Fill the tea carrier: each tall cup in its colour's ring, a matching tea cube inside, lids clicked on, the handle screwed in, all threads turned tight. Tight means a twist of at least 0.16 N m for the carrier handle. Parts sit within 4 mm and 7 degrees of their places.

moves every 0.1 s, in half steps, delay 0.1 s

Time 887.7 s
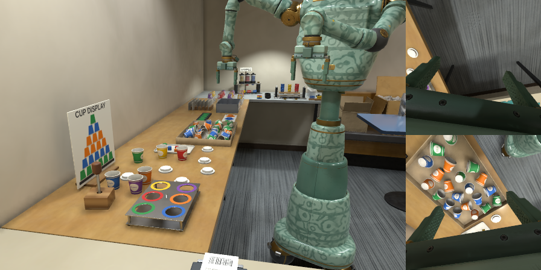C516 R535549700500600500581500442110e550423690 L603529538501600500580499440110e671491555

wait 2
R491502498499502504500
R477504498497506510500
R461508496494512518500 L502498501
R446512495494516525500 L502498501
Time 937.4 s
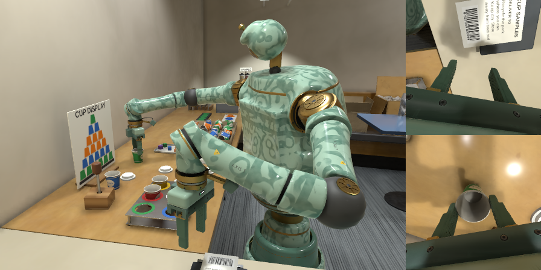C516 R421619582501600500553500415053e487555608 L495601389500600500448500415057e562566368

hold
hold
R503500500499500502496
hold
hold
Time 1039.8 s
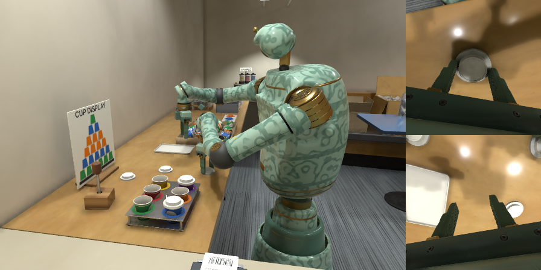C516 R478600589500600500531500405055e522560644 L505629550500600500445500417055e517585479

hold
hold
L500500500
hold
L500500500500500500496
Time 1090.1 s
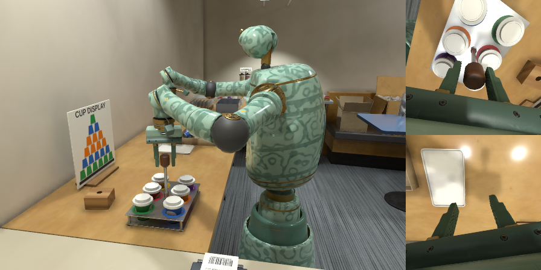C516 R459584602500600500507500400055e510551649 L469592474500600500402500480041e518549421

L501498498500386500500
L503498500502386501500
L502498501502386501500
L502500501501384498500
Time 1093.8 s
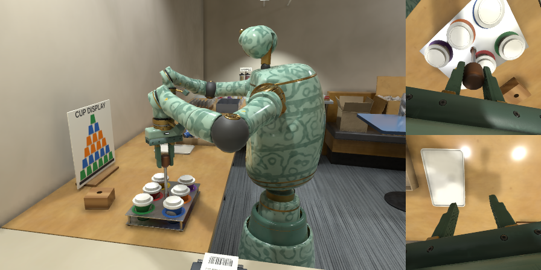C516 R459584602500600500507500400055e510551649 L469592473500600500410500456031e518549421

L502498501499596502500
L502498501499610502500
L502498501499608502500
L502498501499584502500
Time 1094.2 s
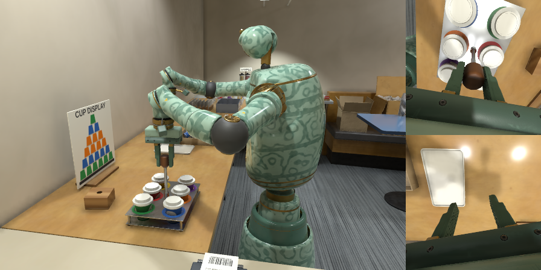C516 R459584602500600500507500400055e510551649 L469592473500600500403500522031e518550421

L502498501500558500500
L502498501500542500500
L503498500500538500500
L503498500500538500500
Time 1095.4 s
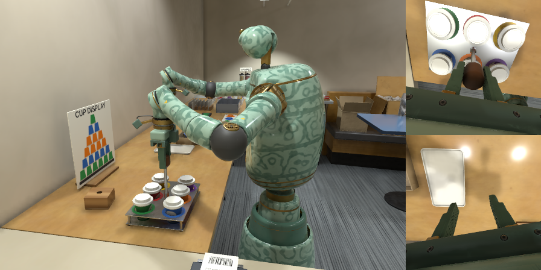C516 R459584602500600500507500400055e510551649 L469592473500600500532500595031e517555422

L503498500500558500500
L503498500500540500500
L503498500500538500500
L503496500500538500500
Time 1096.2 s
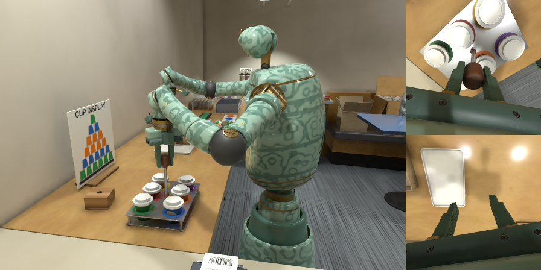C516 R459584602500600500507500400055e510551649 L469592473500600500592500540031e517558423

hold
L501500498498504499500
L500500500500492500500
L500500500500454500500
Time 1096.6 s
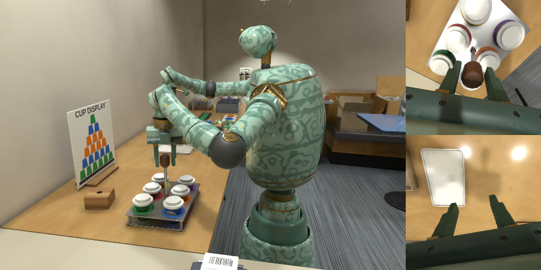C516 R459584602500600500507500400055e510551649 L469592473500600500598500521042e516561424

L503500500500410500500
L500498500500388500500
L500498500502386501500
L500498500502386501500
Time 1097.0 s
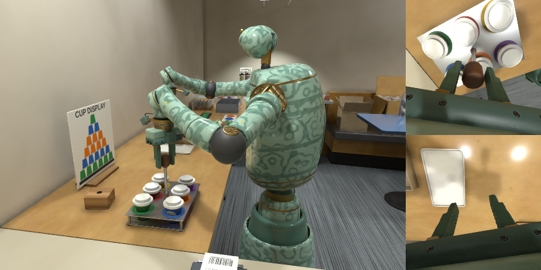C516 R459584602500600500507500400055e510551649 L469592473500600500567500574042e517557423

L503498500500384500500
L502498501501384498500
L502500501503384500500
L500500500502384501500
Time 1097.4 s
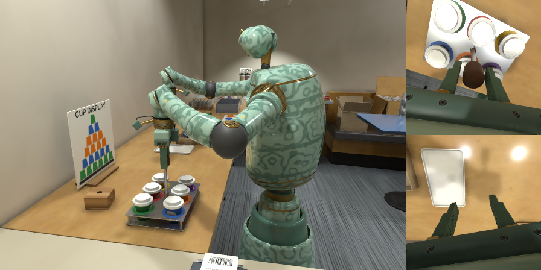C516 R459584602500600500507500400055e510551649 L469592473500600500490500600042e517553422

L501498498500384500500
L502498501500386500500
L502498501500386500500
L502500501501386498500
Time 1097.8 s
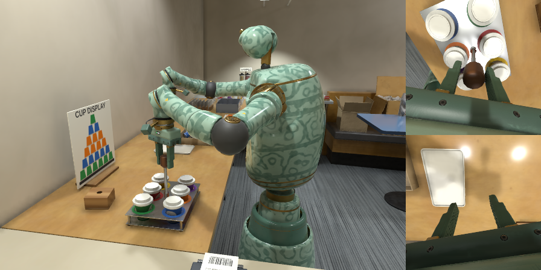C516 R459584602500600500507500400055e510551649 L469592473500600500420500560042e518550421

L501500498501386498500
L501498498500386500500
L500498500500384500500
L500498500500386500500
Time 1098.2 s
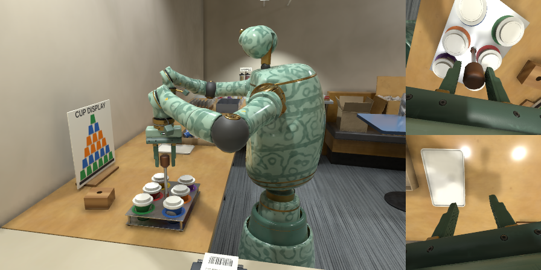C516 R459584602500600500507500400055e510551649 L469592473500600500402500481042e518549421

L500500500500384500500
L502500501502386501500
L502498501502384501500
L503498500500384500500
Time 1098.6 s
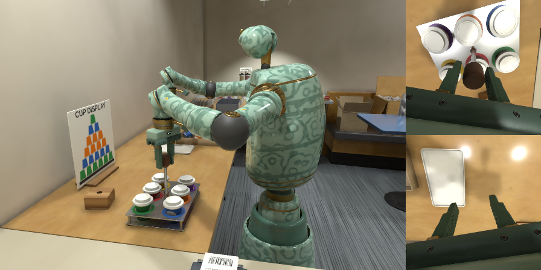C516 R459584602500600500507500400055e510551649 L469592473500600500448500414042e518547421

L503500500501386498500
L500500500503386500500
L500498500502386501500
L502498501500384500500
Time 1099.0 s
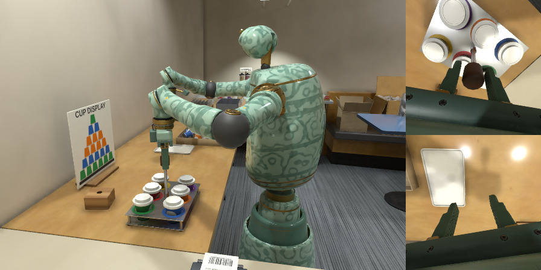C516 R459584602500600500507500400055e510551649 L469592473500600500528500404042e518546420

L502498501500392500500
L500500500500432500500
L501498498500472500500
hold
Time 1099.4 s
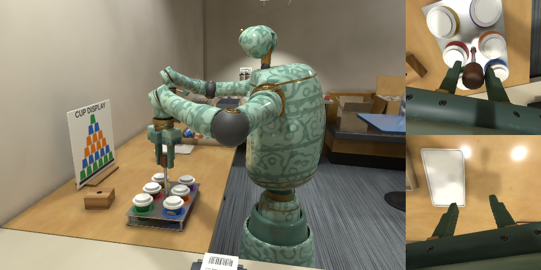C516 R459584602500600500507500400055e510551649 L469592473500600499579500438042e518545420

hold
L502500501500500500483
hold
hold
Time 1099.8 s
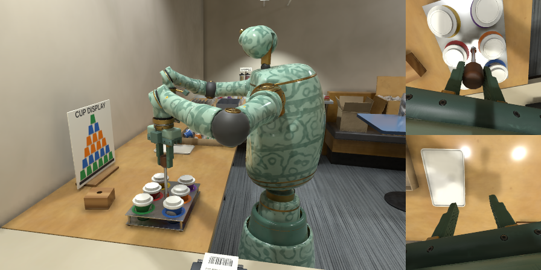C516 R459584602500600500507500400055e510551649 L469592473500600499579500439031e518545420

hold
L501500498500508500492
L503500500500548500500
L503500500500590500500
L500500500500612500500
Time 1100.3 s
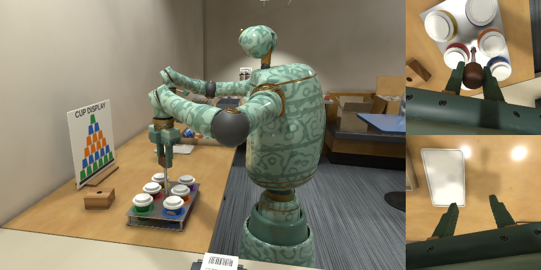C516 R459584602500600500507500400055e510551649 L469592473500600500564500423031e518545420

L502500501500610500500
L502500501500586500500
L502500501500556500500
L503500500500542500500
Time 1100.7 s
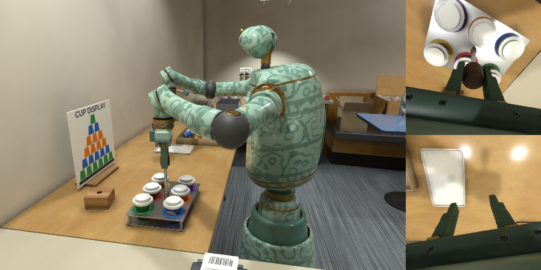C516 R459584602500600500507500400055e510551649 L469592473500600500501500400031e518546420

L503500500500538500500
L502500501500538500500
L502500501500544500500
L502500501500568500500
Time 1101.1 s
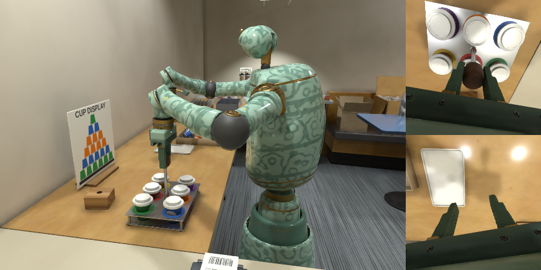C516 R459584602500600500507500400055e510551649 L469592473500600500472500404031e518547420

L502500501500596500500
L502498501499610502500
L502498501499610502500
L502498501499586502500
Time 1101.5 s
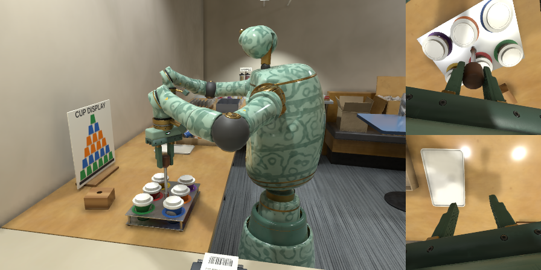C516 R459584602500600500507500400055e510551649 L469592473500600500418500443031e518548421

L502498501499556502500
L502498501499540502500
L502498501499538502500
L502498501499538502500
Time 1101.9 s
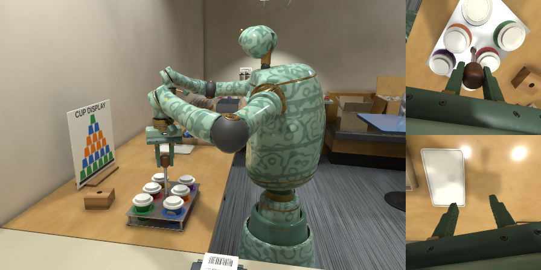C516 R459584602500600500507500400055e510551649 L469592473500600500402500481031e518549421

L502498501499544502500
L502498501500570500500
L502498501500598500500
L502498501500610500500
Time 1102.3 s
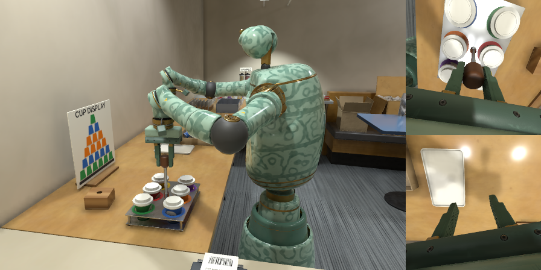C516 R459584602500600500507500400055e510551649 L469592473500600500403500524031e517550421

L502498501500614500500
L503498500500614500500
L503498500500616500500
L503498500500614500500
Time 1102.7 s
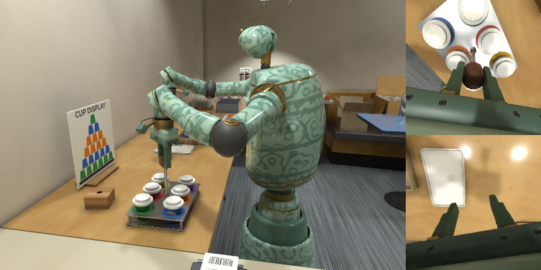C516 R459584602500600500507500400055e510551649 L469592473500600500452500588031e517552421

L503498500500614500500
L503498500499616502500
L503498500499618502500
L503498500500616500500
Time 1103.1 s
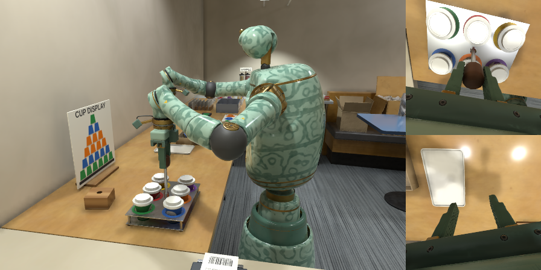C516 R459584602500600500507500400055e510551649 L469592473500600500532500595031e517554422

L503498500500614500500
L503498500499614502500
L503498500499608502510
L503498500500570500500
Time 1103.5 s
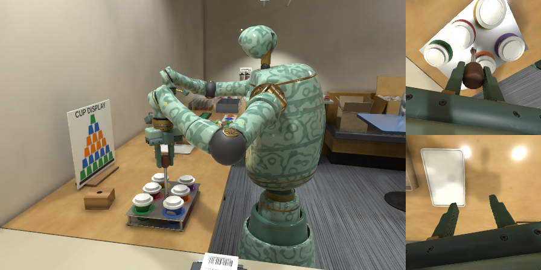C516 R459584602500600500507500400055e510551649 L469592474500600500591500541033e517558423

L501498498500528500500
hold
L500498500499492502500
L502498501500452500500
